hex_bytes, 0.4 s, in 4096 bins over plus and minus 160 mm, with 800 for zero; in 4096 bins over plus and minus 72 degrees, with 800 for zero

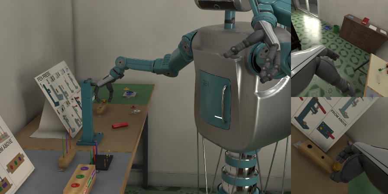R -219 578 2142, 0 100 0, -100 0 9, 42, tips 15 18 124, 24 75 125, 6 75 125. L 250 187 1031, -71 62 -32, -61 -33 72, 96, tips 15 12 123, 21 -106 124, 4 -106 125. Base. Camera 628, 0 25 97, 100 0 0

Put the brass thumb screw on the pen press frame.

800800800800800800B3F8028418008007A98007FF7A9800800800800800800800000800800800800800800800800800800800800
